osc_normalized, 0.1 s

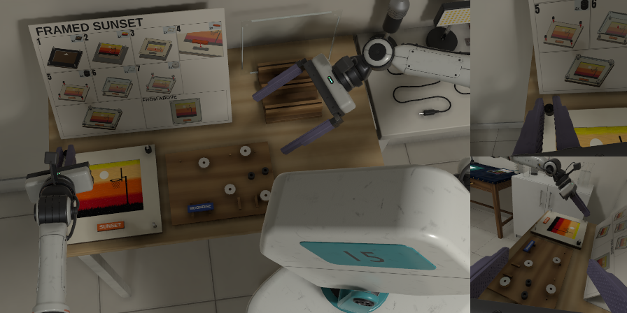R 437 -168 978, 20 88 -44, 98 -22 0, 128. L 700 221 874, 70 -32 -64, -41 -91 1, 15. Base. Camera 41 234 2131, 31 -23 -92, -61 -80 0

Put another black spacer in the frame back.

[0.000, 0.000, 0.000, 0.000, 0.000, 0.000, -1.00, 0.016, 0.015, -0.019, -0.003, 0.001, 0.021, 0.81, 0.000, 0.000, 0.000]
